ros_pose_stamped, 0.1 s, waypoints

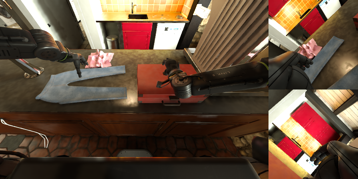R 533 -169 226, 67 0 -75, 75 0 67, 36, tips 13 15 104, 18 64 105, 3 64 105, -10 65 102, -23 66 91. L 515 278 234, 0 0 -100, -100 0 0, 81, tips 13 10 103, 18 -89 104, 3 -90 105, -11 -90 102, -24 -88 86. Base. Head 0 52. Camera 129 0 551, 61 0 -79, 0 -100 0
right_pose: {position: {x: 0.5329, y: -0.1687, z: 0.2260}, orientation: {x: 0.662, y: 0.660, z: 0.251, w: 0.252}}
right_gripper: {position: 0.0360}
right_thumb: {thumb_x: 0.0127, thumb_y: 0.0151, thumb_z: 0.1041}
right_index: {index_x: 0.0176, index_y: 0.0637, index_z: 0.1050}
right_middle: {middle_x: 0.0034, middle_y: 0.0636, middle_z: 0.1051}
right_ring: {ring_x: -0.0104, ring_y: 0.0646, ring_z: 0.1023}
right_little: {little_x: -0.0233, little_y: 0.0659, little_z: 0.0915}
left_pose: {position: {x: 0.5147, y: 0.2781, z: 0.2341}, orientation: {x: 0.707, y: -0.707, z: 0.000, w: 0.001}}
left_gripper: {position: 0.0806}
left_thumb: {thumb_x: 0.0126, thumb_y: 0.0103, thumb_z: 0.1033}
left_index: {index_x: 0.0177, index_y: -0.0890, index_z: 0.1043}
left_middle: {middle_x: 0.0033, middle_y: -0.0895, middle_z: 0.1053}
left_ring: {ring_x: -0.0106, ring_y: -0.0901, ring_z: 0.1021}
left_little: {little_x: -0.0237, little_y: -0.0879, little_z: 0.0857}
base: {forward: 0.0000, left: 0.0000, turn_left: 0.000}
head: {pan: 0.001, tilt: 0.906}

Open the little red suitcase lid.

right_pose: {position: {x: 0.5264, y: -0.1732, z: 0.2157}, orientation: {x: 0.645, y: 0.641, z: 0.296, w: 0.292}}
right_gripper: {position: 0.0362}
right_thumb: {thumb_x: 0.0128, thumb_y: 0.0147, thumb_z: 0.1041}
right_index: {index_x: 0.0176, index_y: 0.0638, index_z: 0.1045}
right_middle: {middle_x: 0.0034, middle_y: 0.0635, middle_z: 0.1051}
right_ring: {ring_x: -0.0105, ring_y: 0.0650, ring_z: 0.1023}
left_pose: {position: {x: 0.5142, y: 0.2784, z: 0.2342}, orientation: {x: 0.707, y: -0.707, z: 0.000, w: 0.001}}
base: {forward: 0.0002, left: 0.0003, turn_left: 0.000}
